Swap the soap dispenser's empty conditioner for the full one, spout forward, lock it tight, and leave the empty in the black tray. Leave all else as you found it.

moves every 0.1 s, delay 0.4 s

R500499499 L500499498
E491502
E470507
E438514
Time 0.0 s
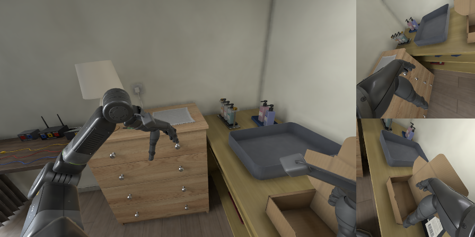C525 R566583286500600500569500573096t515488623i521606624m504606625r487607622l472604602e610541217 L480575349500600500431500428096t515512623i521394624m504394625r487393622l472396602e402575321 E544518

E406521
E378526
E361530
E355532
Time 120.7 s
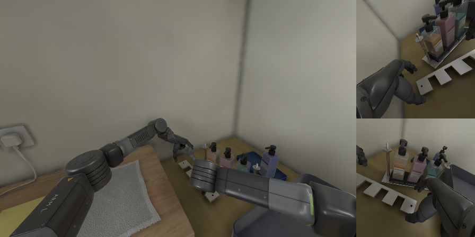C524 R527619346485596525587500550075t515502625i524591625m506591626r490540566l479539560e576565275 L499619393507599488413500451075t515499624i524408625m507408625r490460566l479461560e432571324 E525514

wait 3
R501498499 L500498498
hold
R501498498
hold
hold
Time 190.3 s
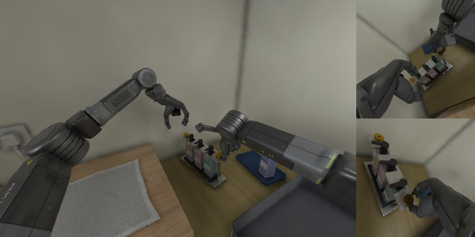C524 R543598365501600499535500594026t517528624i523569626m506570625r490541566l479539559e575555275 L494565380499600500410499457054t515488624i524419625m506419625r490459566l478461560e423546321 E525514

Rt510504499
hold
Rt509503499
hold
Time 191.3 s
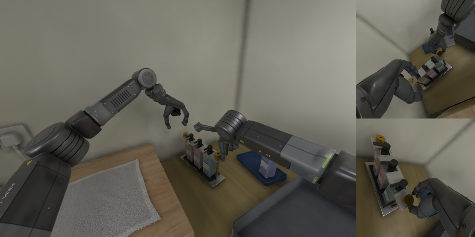C524 R542598365501600500535500594028t518527624i523569626m506569625r490541566l479539559e575555275 L494565380499600500410499457054t515488624i524419625m506419625r490459566l478461560e423546320 E525514

R508483490t499483500i500512500m500512500
R506471490t494490500m500508500
R502462489500501500500t493497500
R498459485500503500500
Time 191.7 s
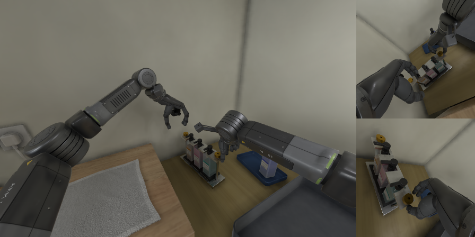C524 R542598364501600500535500594040t522520624i523575626m506575625r490541566l479539559e577554274 L494565380499600499410499457054t515488624i524419625m506419625r490459566l478461560e423546320 E525514

R493459479500506500500
R489463473500508501500t499500500
R488465471501508501500
R489468472501507500500
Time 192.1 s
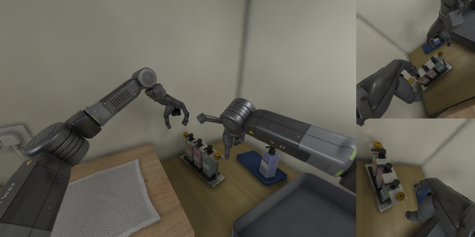C524 R544584359501600500537500593062t516508624i523585626m506585625r490541566l479539559e580547271 L494565380499600500410499457054t515488624i524419625m506419625r490459566l478461560e423546320 E525514

R492476479500506500500
R495483485499504500500
R497492492499502500500
hold
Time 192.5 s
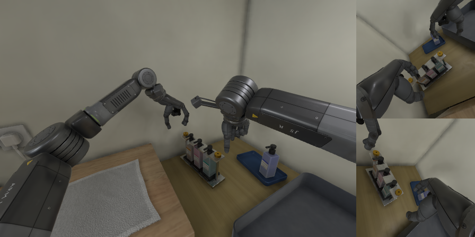C524 R539570350500600501546499589063t515508624i523585626m506586625r490541566l479539559e581539269 L494565380499600500410499457054t515488624i524419625m506419625r490459566l478461560e423546320 E525514

R501499499
hold
hold
hold
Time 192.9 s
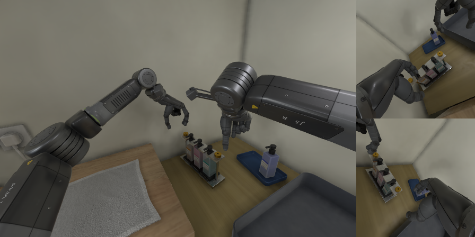C524 R537565345500600501550499587063t515508624i523585626m506586625r490541566l479539559e580534267 L494565380499600500410499457054t515488624i524419625m506419625r490459566l478461560e423546320 E525514

hold
hold
R501499498
hold
